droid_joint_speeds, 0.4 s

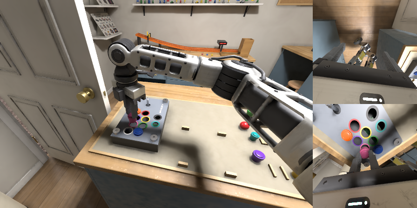R joints 87 20 -79 81 86 -100 124, 493 -68 113, 0 0 -100, -89 -46 0, 23. L joints 110 95 -80 133 -69 113 -93, 250 359 194, 0 0 -100, 71 -70 0, 110. Torso joints 389. Base. Camera 122 -29 417, 76 -27 -59, -34 -94 0

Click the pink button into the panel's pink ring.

[-0.08, 0.01, -0.03, 0.02, -0.06, 0.07, 0.00, 0.84, 0.00, 0.00, 0.00, 0.00, 0.00, 0.00, 0.00, 0.00, 0.000, 0.000, 0.000, 0.000]
